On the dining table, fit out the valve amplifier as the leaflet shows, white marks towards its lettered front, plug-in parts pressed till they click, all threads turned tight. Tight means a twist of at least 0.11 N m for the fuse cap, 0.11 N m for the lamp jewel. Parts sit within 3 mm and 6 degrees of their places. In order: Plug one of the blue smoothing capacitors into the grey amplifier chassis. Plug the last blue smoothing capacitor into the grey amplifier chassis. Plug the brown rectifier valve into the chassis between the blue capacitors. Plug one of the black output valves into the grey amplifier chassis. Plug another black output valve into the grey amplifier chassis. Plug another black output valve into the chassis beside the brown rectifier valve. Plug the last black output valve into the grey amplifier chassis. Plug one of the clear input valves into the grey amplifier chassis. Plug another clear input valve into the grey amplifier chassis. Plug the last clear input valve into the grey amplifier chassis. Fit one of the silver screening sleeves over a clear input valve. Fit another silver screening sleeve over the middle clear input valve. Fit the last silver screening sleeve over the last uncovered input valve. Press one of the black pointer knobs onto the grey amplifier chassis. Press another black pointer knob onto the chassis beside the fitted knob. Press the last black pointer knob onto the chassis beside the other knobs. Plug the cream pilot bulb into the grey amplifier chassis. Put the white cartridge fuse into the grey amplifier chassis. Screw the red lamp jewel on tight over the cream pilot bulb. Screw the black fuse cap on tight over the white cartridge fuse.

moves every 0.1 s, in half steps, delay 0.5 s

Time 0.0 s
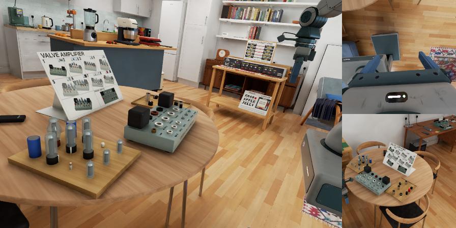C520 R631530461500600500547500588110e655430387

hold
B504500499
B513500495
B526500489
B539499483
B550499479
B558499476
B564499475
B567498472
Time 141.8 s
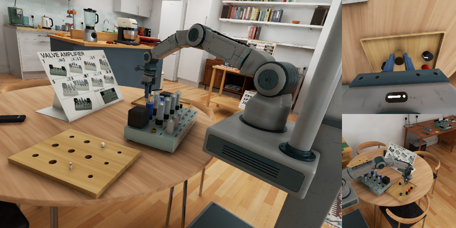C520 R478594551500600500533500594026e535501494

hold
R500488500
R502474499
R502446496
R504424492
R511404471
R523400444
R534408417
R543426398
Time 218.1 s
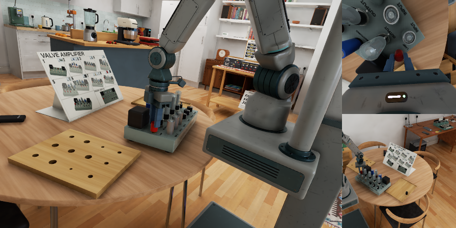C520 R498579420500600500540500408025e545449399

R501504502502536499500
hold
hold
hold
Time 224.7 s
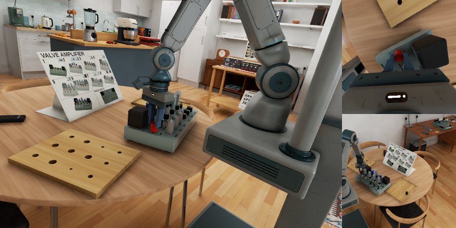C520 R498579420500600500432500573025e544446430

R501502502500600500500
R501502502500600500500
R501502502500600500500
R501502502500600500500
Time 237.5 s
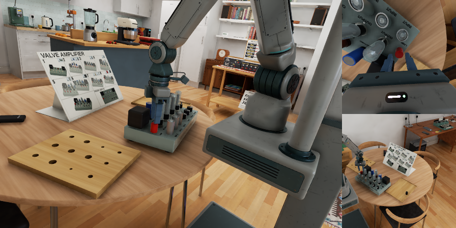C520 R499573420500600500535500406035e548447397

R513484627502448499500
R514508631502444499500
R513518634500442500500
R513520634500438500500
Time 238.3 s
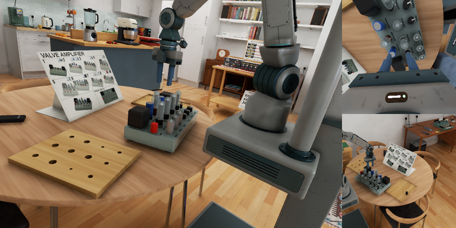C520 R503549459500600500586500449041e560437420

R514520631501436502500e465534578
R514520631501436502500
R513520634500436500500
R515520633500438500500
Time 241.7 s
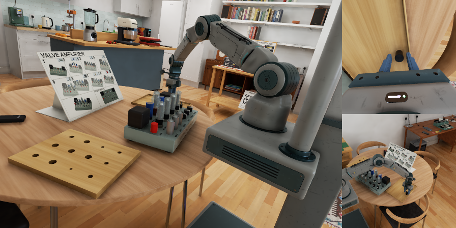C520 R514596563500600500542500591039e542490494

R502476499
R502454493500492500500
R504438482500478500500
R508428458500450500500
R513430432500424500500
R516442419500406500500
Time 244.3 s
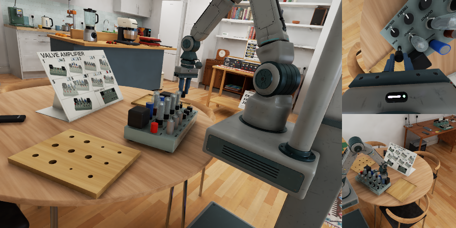C520 R526569499500600500418500443023e572443465

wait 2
R501502502
R498506501
R498510501
R497512502
R498512501
R500510500
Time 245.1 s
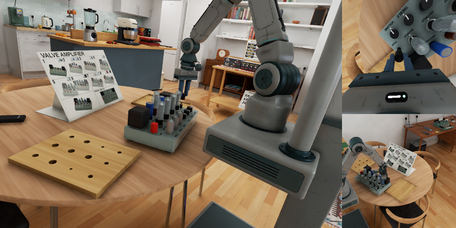C520 R526570498500600500418500443023e572444466

R502508499
R500510500
R500512500
R500512500
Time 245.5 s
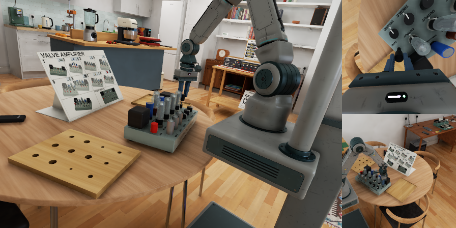C520 R526572499500600500418500443023e571445467

R500510500
R500510500
R500510500
R500508500
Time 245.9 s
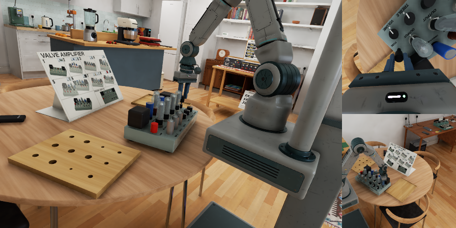C520 R526574499500600500418500443023e570446468

R500506500
R500506500
hold
R500502500
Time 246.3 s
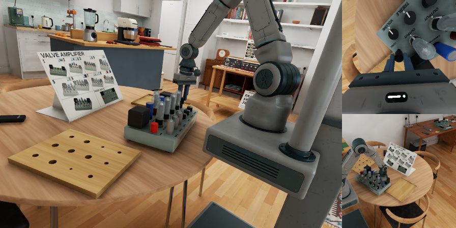C520 R526577499500600500418500443023e568447470

hold
hold
R500500500500502500500
R500502500500522500500
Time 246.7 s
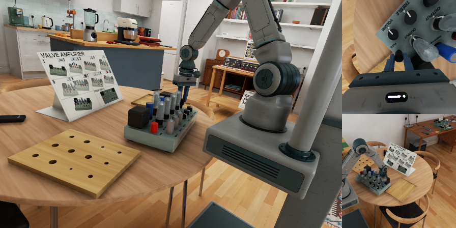C520 R526578499500600500418500443023e568447470

R500502500500548500500
R500504500500574500500
R500504500499590498500
R501504502499598498500
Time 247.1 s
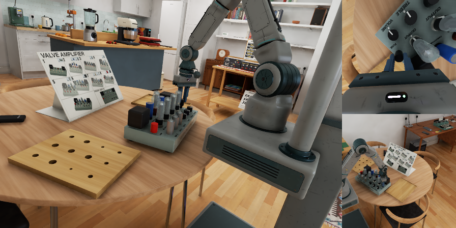C520 R526578499500600500418500443023e568448471

R501504502500602497500
R501504502502602499500
R501502502502602499500
R501502502502602499500
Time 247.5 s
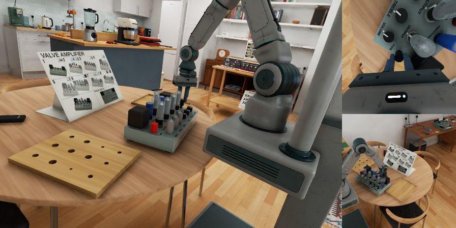C520 R526578499499600500402499478023e565447468

R501504502500602500500
R501502502500600500500
R501504502499600498500
R503504500500600497500
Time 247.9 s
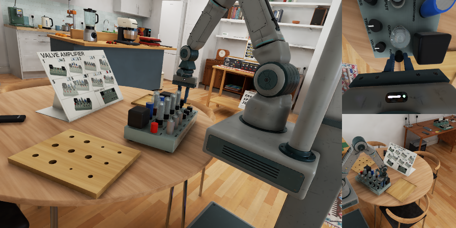C520 R526578498500600500408500539023e561447465

R503502500500602497500
R503502500500602500500
R503504500500600500500
R503504500500600500500
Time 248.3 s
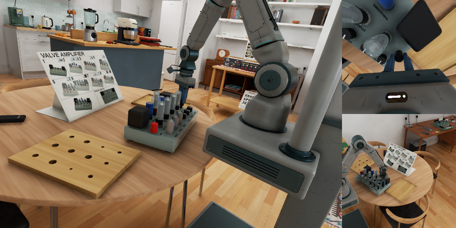C520 R526579499499600500457500590023e557447460

R503504500500600497500
R503502500500600497500
R503504500500600500500
R503504500502602499500
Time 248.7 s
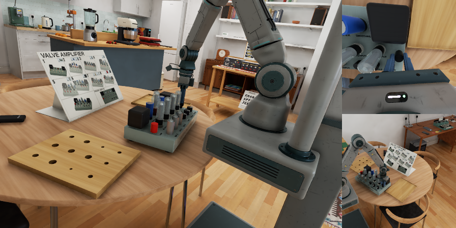C520 R525579499500600500527500596023e552448456

R503504500502602499500
R503502500502600499500
R503502500500600500500
R503502500500600500500
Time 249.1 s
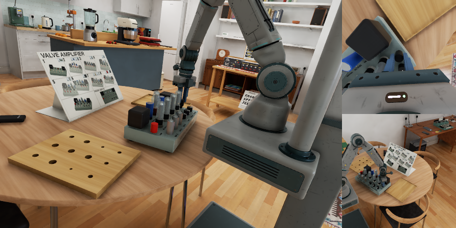C520 R525579499500600500583500555023e546449451

R501504502502600499500
R501504502500600497500
R501504502500600500500
R501502502500600500500
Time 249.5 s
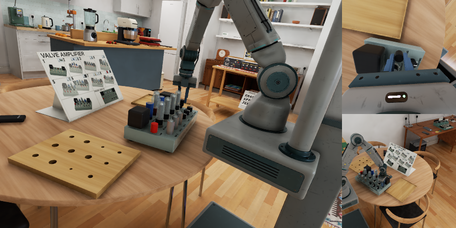C520 R526579499500600500597500478023e540452445

R501502502500600500500
R501502502502600499500
R501504502502600499500
R501504502502600499500
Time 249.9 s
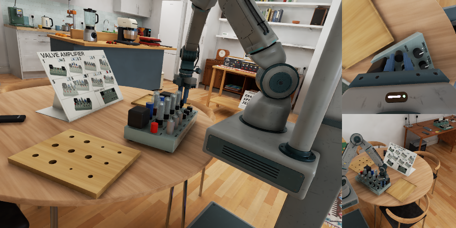C520 R526579498500600500566500425023e535454441

R501502502500600500500
R501502502500602500500
R501502502502602499500
R501502502500592500500
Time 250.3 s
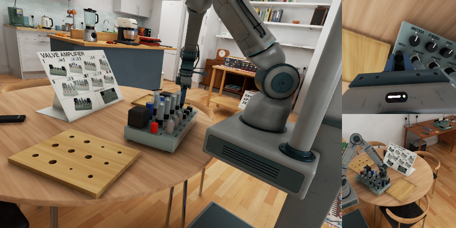C520 R526579498500600499500499400023e529458436

R501504502500572500500
R501504502500548500500
R501504502500524500500
hold
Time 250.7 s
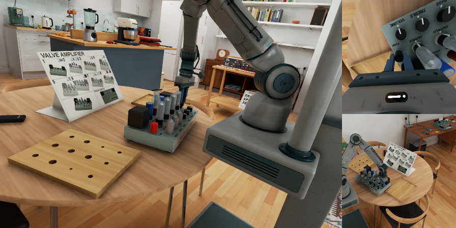C520 R526579498499600499428499431023e522465430

hold
R501500502500500500513
R501500502500494500500
R500500500500470500500
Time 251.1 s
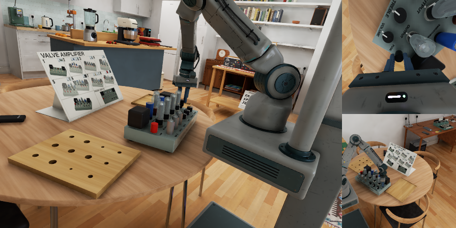C520 R526579498499600499405499468023e520468429

R500500500500440500500
R500500500500410500500
R500500500500390500500
R500500500500380500500
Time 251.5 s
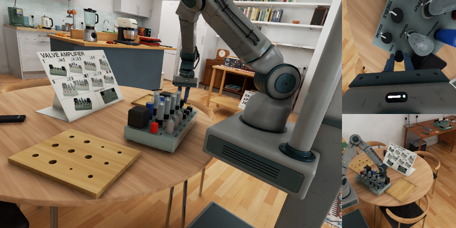C520 R526579498499600499404499472036e520468428

R501500502500378500500e532470528
R501500502500378500500
R500498500500378500500
R500498500500378500500
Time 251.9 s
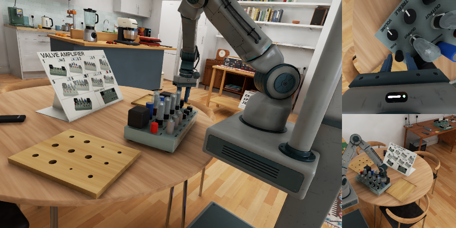C520 R526579498499600499421499438036e523465431

R502500499500378500500
R502500499498380501500
R500500500498380501500
R500498500500378500500e529486528
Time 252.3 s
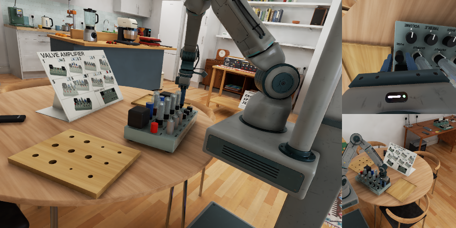C520 R526579499500600500496500400036e530458437

R499500498500378500500
R499500498500380500500
R501500502500380500500
R501498502500378500500
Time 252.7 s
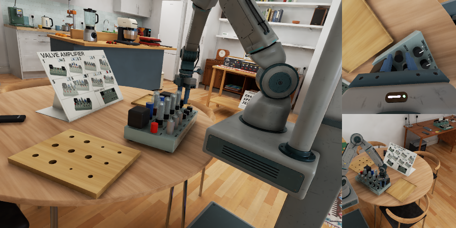C520 R526579498500600500574500432036e538453444

R500500500499378498500
R500500500499380498500
R500500500498380501500
R500500500498378501500
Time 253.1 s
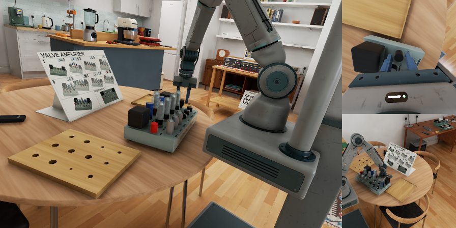C520 R526579498500600500599500512036e544450450

R500500500500378500500e524498522
R499500498500380500500
R499498498498380501500
R501498502498378501500
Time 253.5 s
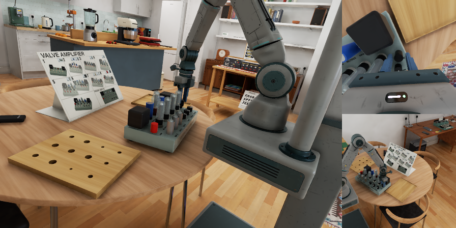C520 R526579499501600500555500584036e551448456

R501500502500378500500
R500500500500380500500
R500500500500380500500
R500500500498380501500e526504523
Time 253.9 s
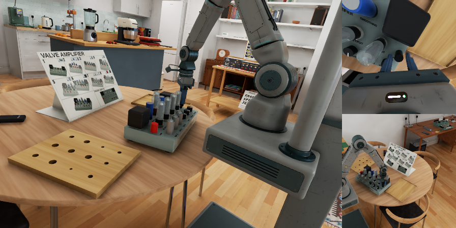C520 R526579498500600500471500596036e557447461

R500500497498382501500
R500500500498398501500
R501500502500420500463
R500500500500454500500
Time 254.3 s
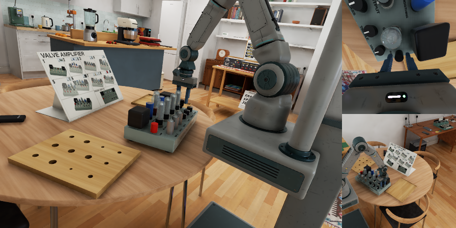C520 R526579499501600500408501540036e563447467

hold
R502500499
hold
hold
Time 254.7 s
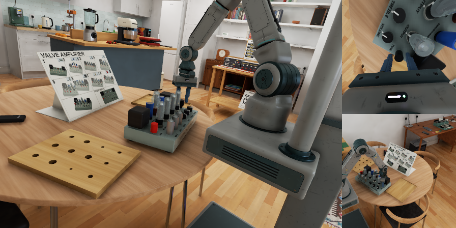C520 R526579499500600500408500460036e569448472

R502500499500514500500
R502502499500538500500
R502502499500566500500
R502502499500586500500
R502502499500598500500
